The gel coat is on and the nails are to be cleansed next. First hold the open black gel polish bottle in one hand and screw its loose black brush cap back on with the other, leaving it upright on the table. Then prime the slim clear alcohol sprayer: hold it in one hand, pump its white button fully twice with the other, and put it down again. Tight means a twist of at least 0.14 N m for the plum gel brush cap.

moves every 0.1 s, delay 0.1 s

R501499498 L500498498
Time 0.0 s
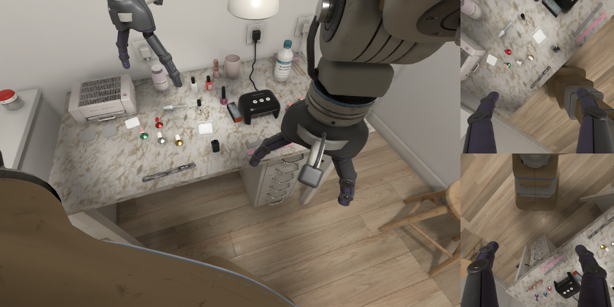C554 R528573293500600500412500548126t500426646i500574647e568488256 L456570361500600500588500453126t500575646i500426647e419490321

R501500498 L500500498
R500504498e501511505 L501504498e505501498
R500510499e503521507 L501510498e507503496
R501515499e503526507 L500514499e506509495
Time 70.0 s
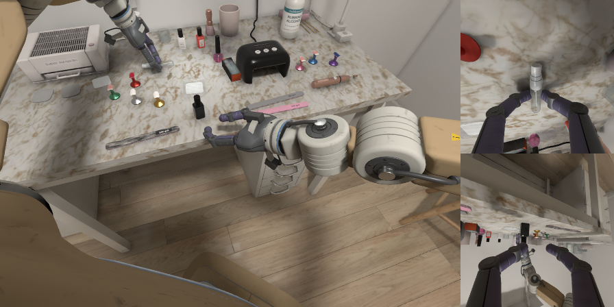C555 R497588325431543558436500423030t500476646i500522647e593541259 L445600405527594522475484595012t500512645i500484645e430525328

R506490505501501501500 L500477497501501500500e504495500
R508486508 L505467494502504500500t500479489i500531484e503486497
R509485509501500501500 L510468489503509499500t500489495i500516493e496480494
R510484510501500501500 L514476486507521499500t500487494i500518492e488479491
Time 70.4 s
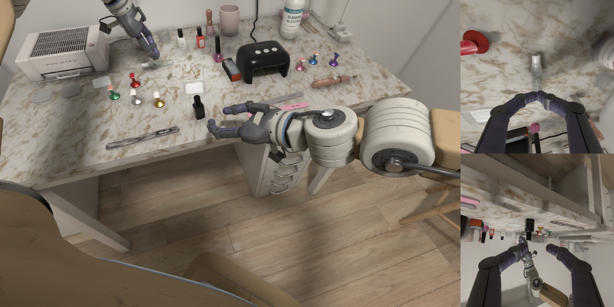C554 R495583334430542558436500423030t500476646i500522647e590537265 L442588409529593523481482596000t500505642i500494641e423517331

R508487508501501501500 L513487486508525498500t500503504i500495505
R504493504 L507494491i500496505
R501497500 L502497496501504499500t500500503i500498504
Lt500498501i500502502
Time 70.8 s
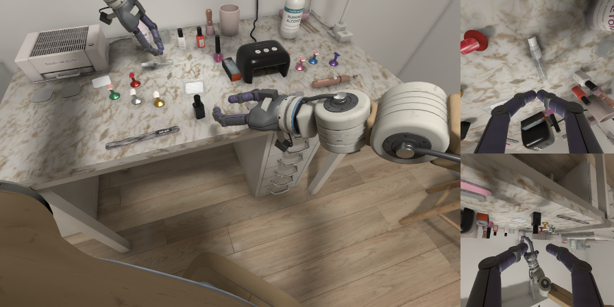C554 R497579337431541559435500424030t500476646i500522647e591536265 L446585406535591523502475597000t500507646i500490646e419512328

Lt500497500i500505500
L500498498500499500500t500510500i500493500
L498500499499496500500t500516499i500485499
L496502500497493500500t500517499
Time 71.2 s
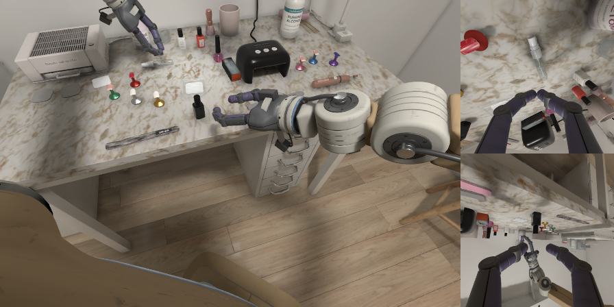C554 R497579337431541559435500424030t500476646i500522647e591536264 L445585406535591523501475597005t500511646i500489647e419512328

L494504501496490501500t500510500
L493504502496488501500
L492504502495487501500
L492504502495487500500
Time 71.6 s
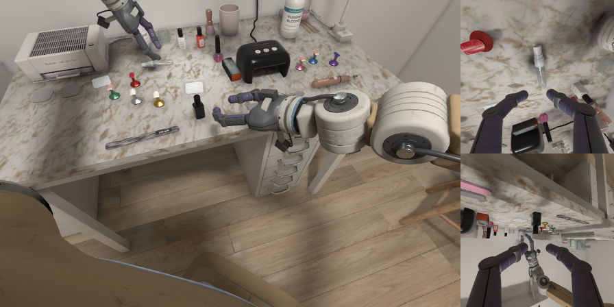C554 R497579337431541559435500424030t500476646i500522647e591536264 L442588408531592522486481597030t500524646i500477646e421514330

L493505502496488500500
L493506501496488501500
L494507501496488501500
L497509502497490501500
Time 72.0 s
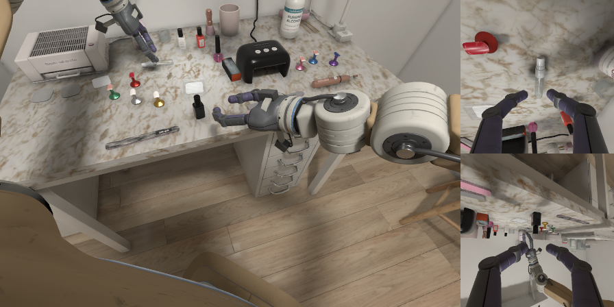C554 R497579337431541559435500424030t500476646i500522647e591536264 L439591410527594521468488594031t500524646i500477646e424519332

L500513502
L503515502e503514504
L503513501501500500500
L503508499
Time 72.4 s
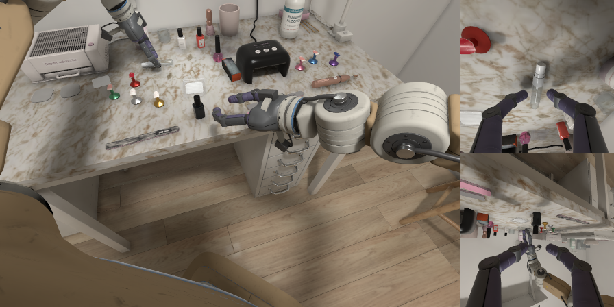C554 R497579337431541559435500424030t500476646i500522647e591536264 L439597412524595520462490592031t500524646i500477646e427524333

L502504498e501506500
L502502498e500504501
Li500500501
hold
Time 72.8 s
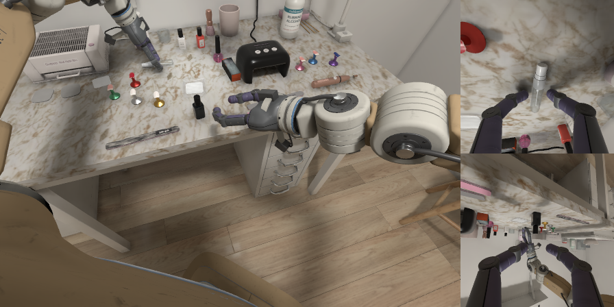C555 R502580331431541560435500424030t500476646i500522647e595537258 L445600406525595521463490592029t500524646i500478645e431526328

Li500499502
L500501498t500494500i500503502
Li500503501
Lt500494500i500503501
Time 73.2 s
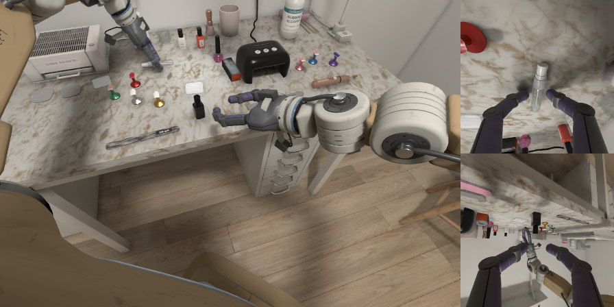C555 R502581331431541560435500424030t500476646i500522647e595537258 L445600406525595521463490592026t500521646i500479646e431526328

Lt500494500i500504501
Lt500494500
Lt500494500i500504501
Lt500498499i500501500
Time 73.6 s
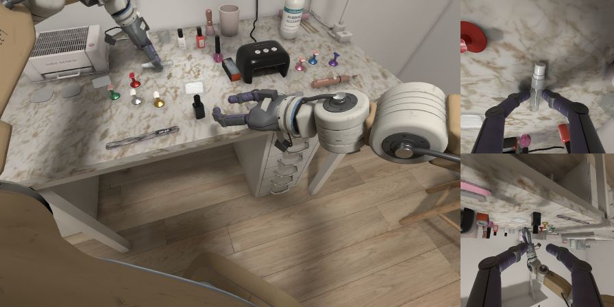C555 R502581331431541560435500424030t500476646i500522647e595537258 L445600406525595521463490592016t500514647i500481647e431526328

Lt500496498i500507498
Lt500492496i500512496
Lt500491496i500515495
hold
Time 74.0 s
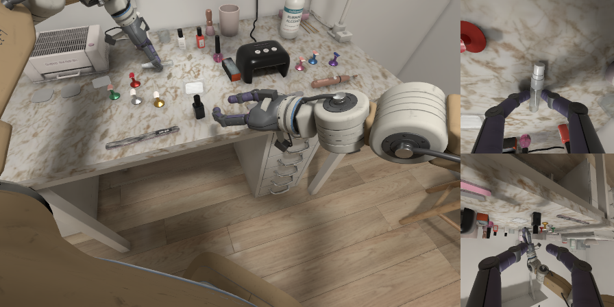C555 R501581331431541560435500424030t500476646i500522647e595537258 L445600406525595521463490592014t500513646i500482646e431526328

hold
Lt500489495i500518494
Lt500481491i500529487
Lt500476487i500536481
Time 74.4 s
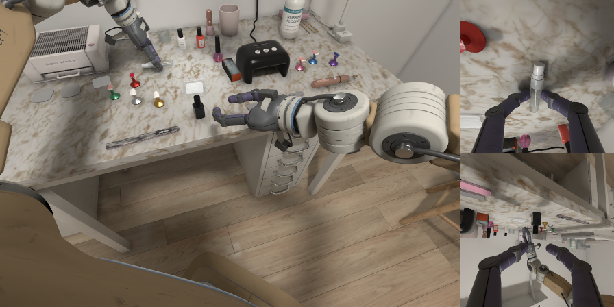C555 R502580331431541560435500424030t500476646i500522647e595537258 L445600406525595521463490592013t500513645i500483645e431526328

hold
hold
L500498498t500476487i500535481
L500496498
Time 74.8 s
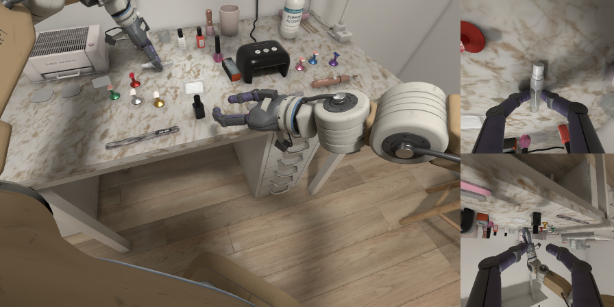C555 R502580331431541560435500424030t500476646i500522647e595537258 L445600406525595521463490592012t500512645i500483645e431526328

L500492498
L500488497t500481491i500528487
L500487496t500488494i500520492
L500489497t500490496i500516494
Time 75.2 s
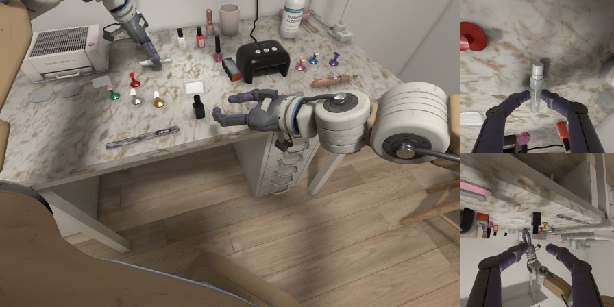C554 R497579337431541559435500424030t500476646i500522647e591536264 L439597412525595521462489592012t500512645i500483645e426523333

L500493497i500517494
hold
hold
hold
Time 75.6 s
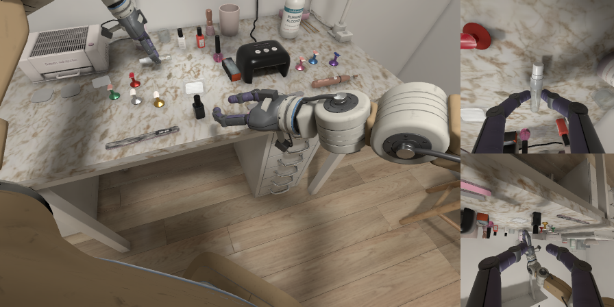C554 R497579337431541559435500424030t500476646i500522647e591536264 L439595412525595521462489592013t500513646i500483646e426522333

R502497500 L501490498t500491496i500514495
R504496502 L501483497t500493497i500512496
R506495503 L504477494501502500500i500510496
R507494505499500499500 L508476491502506500500t500494498i500509497
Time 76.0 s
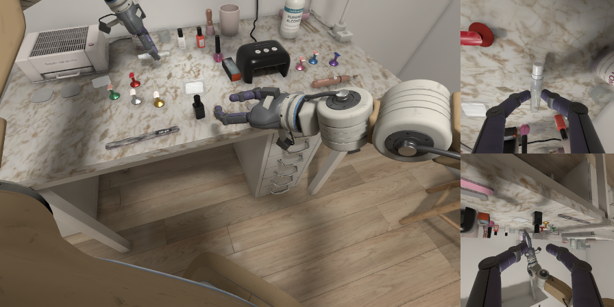C554 R498579338431541559435500424030t500476646i500522647e591535264 L439591412525595521462489592014t500513646i500483646e427520332

R508493506 L516481486506519499500t500495498i500508497
R508493506 L522488482510531498500
R509492506500500499500 L526492478513536497500
R510492506499500499500 L529494477515537497500t500493498i500510497
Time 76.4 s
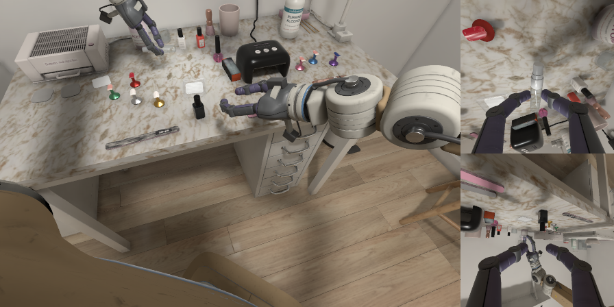C554 R501576341431542559435500424030t500476646i500522647e592534264 L447584406534592522494479598014t500514646i500483646e423510329

R510492507499500499500 L530494477516537497500t500492497i500511496
R509493507 L530495477517535496500i500513495e490494494
R509493507500500499500 L530495476520535496500t500491496i500515494e484498495
R509493506499500499500 L530495477521534496500t500490496i500516494e484501495
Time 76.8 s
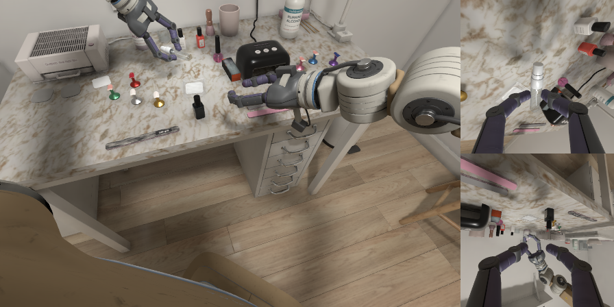C554 R505574345431544558435500424030t500476646i500522647e592531264 L461582397550584522541455579014t500513646i500483646e419503324

R509492506499500499500 L529495477522533497500e487503497
R509492507 L529494478524532497500e491502498
R509493507500500499500 L530495477526531497500i500515494e493503499
R509493506499499499500 L530495477526530497500e494506501
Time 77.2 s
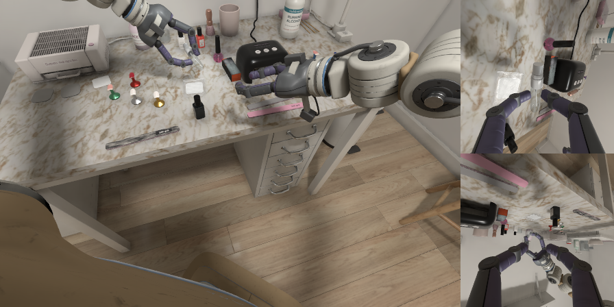C554 R509571348432545557436500424030t500476646i500522647e592529264 L474580388564574522567433531013t500513646i500483646e412502321

R509493506499499499500 L530495477527529496500e497506502
R509492506 L529495478528527496500e498507503
R509493506500500499500 L529496477530526496500e498509504
R509493506499500499500 L529496478531525496500e502509506
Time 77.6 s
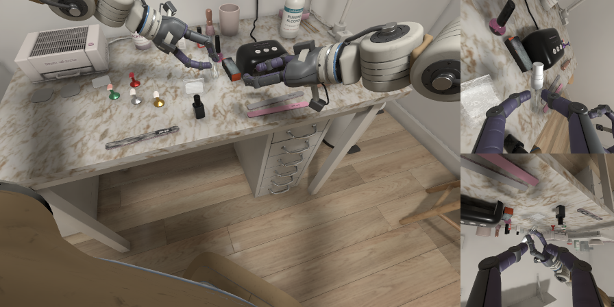C554 R513568352432547556436500423030t500476646i500522647e591527264 L487579379576562521565429473013t500513646i500483646e410503321

R508493507499500499500 L530496477532524496500e503510507
R509492506 L530495477532523496500e503513508
R509492506500500499500 L530495477534522495500
R509493506499500499500 L529496478534520495500
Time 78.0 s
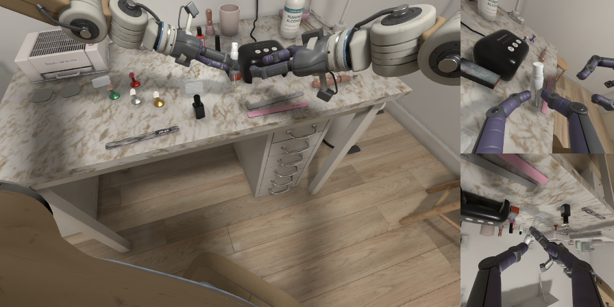C554 R516566355432548556436500423030t500476646i500522647e589525264 L501577370586548518543452424013t500513646i500483646e410507323

R507494505 L524496481529515496500
R506495503500500499500 L519497485523511497500
R504496501 L512497490514507498500
R502497500 L506497495507504499500t500494497i500510496
